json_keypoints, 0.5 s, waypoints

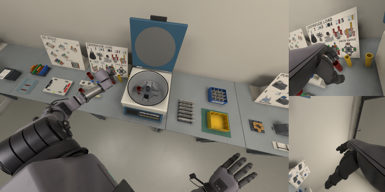R 414 -302 393, 87 -42 -24, 41 38 83, 96, tips 15 -12 123, 26 105 124, 5 106 125, -16 106 122, -40 102 103. L 416 612 176, 20 -9 -98, -42 -91 0, 53, tips 15 -13 124, 24 -81 125, 5 -81 125, -11 -40 66, -27 -38 59. Base. Camera 205 42 930, 32 29 -90, 68 -73 0
{"right": {"points": [308.9, -250.6, 422.1, 389.7, -323.4, 345.0, 437.5, -279.8, 441.3], "thumb": [15.0, -12.1, 123.1], "index": [25.9, 105.4, 124.4], "middle": [5.0, 106.4, 125.3], "ring": [-16.1, 106.2, 121.7], "little": [-39.7, 102.0, 103.2]}, "left": {"points": [392.1, 622.9, 293.3, 400.5, 578.4, 176.4, 431.2, 644.6, 176.2], "thumb": [15.0, -12.9, 124.1], "index": [23.6, -80.8, 125.1], "middle": [5.0, -80.9, 125.1], "ring": [-11.3, -40.1, 65.6], "little": [-27.1, -37.7, 59.2]}, "base": [0.0, 0.0, 0.000]}

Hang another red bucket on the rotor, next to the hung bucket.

{"right": {"points": [309.1, -250.5, 422.2, 389.9, -323.3, 345.1, 437.7, -279.7, 441.4], "ring": [-16.1, 106.2, 121.8]}, "left": {"points": [352.4, 663.6, 252.2, 398.9, 633.4, 139.7, 389.7, 705.8, 140.1], "thumb": [15.1, -13.3, 124.1], "index": [23.2, -81.1, 125.1], "middle": [5.0, -80.5, 125.0], "ring": [-11.4, -40.1, 65.7], "little": [-27.4, -38.0, 59.7]}}
